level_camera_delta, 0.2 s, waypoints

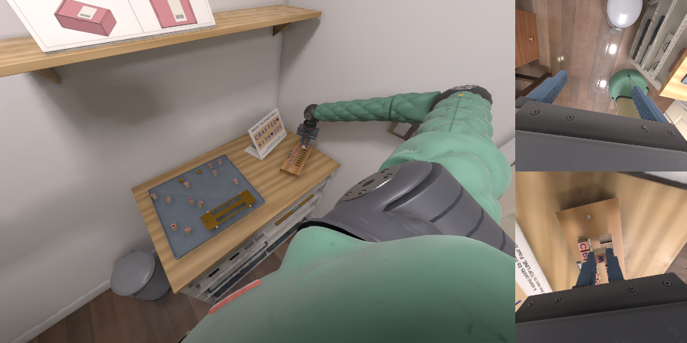R 279 699 803, 0 100 0, 89 0 -46, 18. L -685 499 -30, 0 100 0, 78 0 62, 110. Base. Head -38 49. Camera 784, 0 76 65, 100 0 0

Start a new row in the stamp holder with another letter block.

R514508504500503499491 L500500500500500500500 B500500500 E501500
